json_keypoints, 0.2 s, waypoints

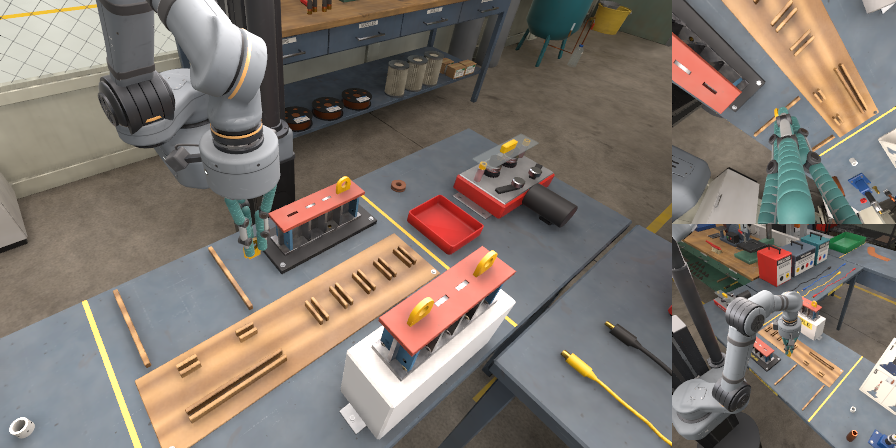R 134 448 121, 0 0 -100, -1 100 0, 11. Base. Camera 304 847 595, -46 -53 -71, -79 61 6
{"arm": {"points": [133.7, 447.2, 241.0, 134.0, 432.2, 120.9, 133.7, 463.3, 121.1]}, "base": [0.0, 0.0, 0.000]}

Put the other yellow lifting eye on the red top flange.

{"arm": {"points": [87.3, 426.7, 249.9, 87.1, 415.8, 130.0, 87.0, 436.2, 129.9]}, "base": [-0.2, 0.0, 0.000]}
